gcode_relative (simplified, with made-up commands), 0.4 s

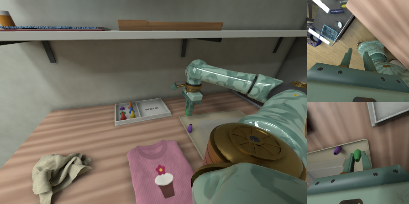R 275 -596 68, 0 0 -100, 63 -78 0, 21. L 402 199 134, 0 0 -100, -34 -94 0, 34. Base. Head -60 31. Camera 180 -78 424, 43 -74 -52, -87 -50 0

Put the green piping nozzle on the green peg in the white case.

T1 G91 G1 X79.4 Y27.8 Z16.1 A0.0 B0.0 C0.0 S12.8
